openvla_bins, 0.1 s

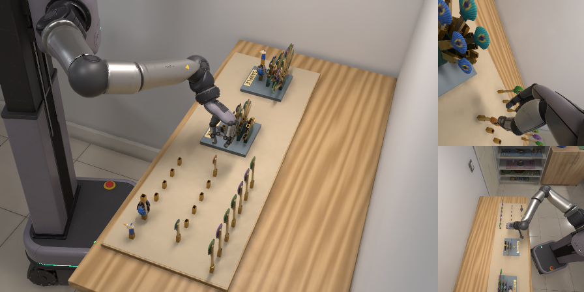R 5 -11 1366, -18 91 38, 92 29 -27, 9, tips 12 24 104, 13 55 105, 6 36 62, -9 34 55. Base. Camera 1015, 6 -74 -67

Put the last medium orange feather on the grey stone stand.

126 136 130 127 128 128 28 128 128 128 128 128 128 128 128 128 128 128 128 128 128 128
